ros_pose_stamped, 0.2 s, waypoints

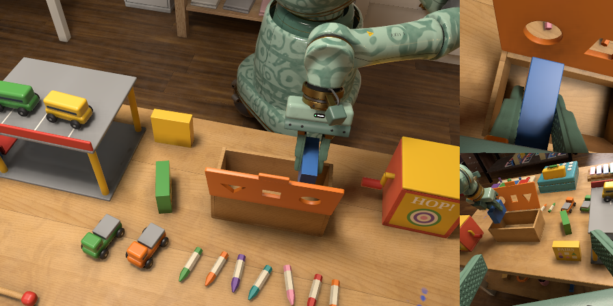R 498 50 371, 33 86 -39, 92 -39 -9, 110. L 490 560 157, 26 30 -92, 75 -66 0, 28. Camera 883 902 780, -35 -54 -77, -85 52 2
right_pose: {position: {x: 0.4977, y: 0.0498, z: 0.3708}, orientation: {x: -0.708, y: -0.440, z: -0.439, w: 0.335}}
right_gripper: {position: 0.1100}
left_pose: {position: {x: 0.4899, y: 0.5600, z: 0.1574}, orientation: {x: -0.893, y: -0.402, z: -0.184, w: 0.085}}
left_gripper: {position: 0.0279}

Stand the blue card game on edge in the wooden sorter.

right_pose: {position: {x: 0.4979, y: 0.0495, z: 0.3707}, orientation: {x: -0.708, y: -0.440, z: -0.439, w: 0.335}}
left_pose: {position: {x: 0.4901, y: 0.5597, z: 0.1503}, orientation: {x: -0.893, y: -0.400, z: -0.187, w: 0.084}}
left_gripper: {position: 0.0262}
